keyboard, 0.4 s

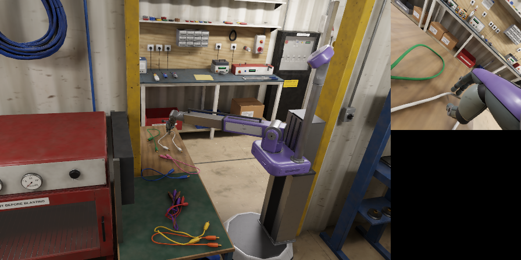R -138 1123 2162, 0 100 0, -27 0 96, 27, tips 15 26 121, 24 69 123, 6 69 122, -9 32 78, -18 32 70. Base. Camera 1157, 3 45 89, 100 -8 0

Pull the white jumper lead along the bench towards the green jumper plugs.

> r3 x1 middle 0 -1 0
